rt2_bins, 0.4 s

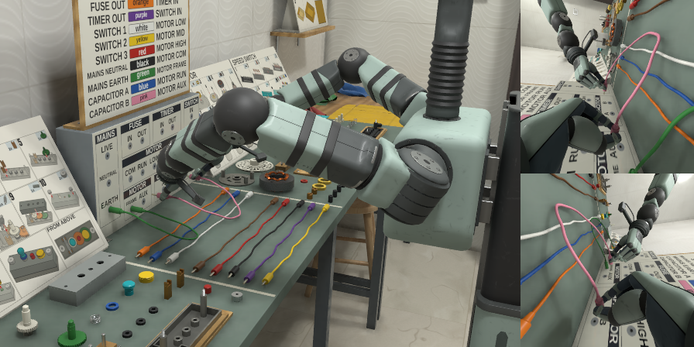R 638 -121 62, 56 14 -81, 10 97 23, 1, tips 13 30 105, 13 49 106, 6 38 53, -9 36 47. L 638 34 64, 56 -15 -82, -9 97 -23, 2, tips 13 -29 104, 13 -49 106, 6 -38 53, -9 -36 47. Base. Camera -43 1190 566, 34 -88 -32, -93 -37 3

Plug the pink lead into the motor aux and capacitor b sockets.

0 140 129 111 130 126 145 255 129 126 129 128 129 129 128 128 128 128 128 128 140 124 111 126 125 110 255 128 130 129 128 127 128 128 128 128 128 128 128 128 128 128
